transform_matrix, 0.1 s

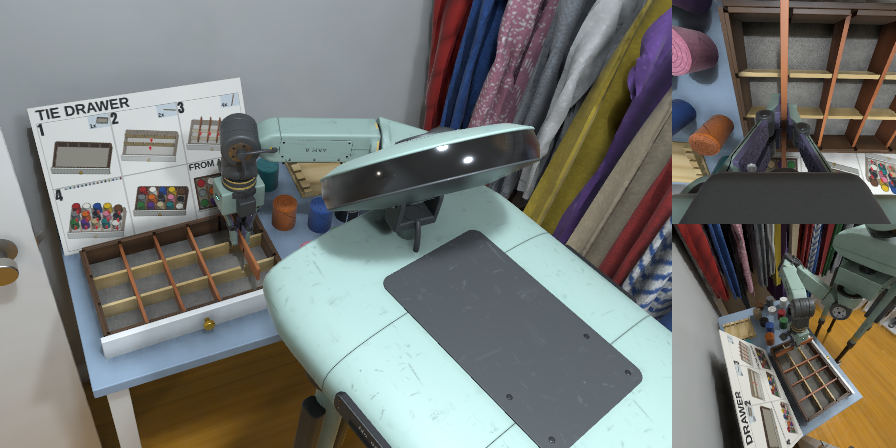R 556 -8 95, 0 0 -100, 19 98 0, 5. Base. Camera -184 469 1056, 49 -50 -72, -61 -78 12
matrix: -0.982 0.189 -0.001 0.556 0.189 0.982 -0.004 -0.008 0.000 -0.004 -1.000 0.095; gripper: 0.005
base: 0.000 0.000 0.000

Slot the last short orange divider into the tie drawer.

matrix: -0.980 0.199 -0.001 0.556 0.199 0.980 -0.004 -0.004 0.000 -0.004 -1.000 0.080; gripper: 0.000
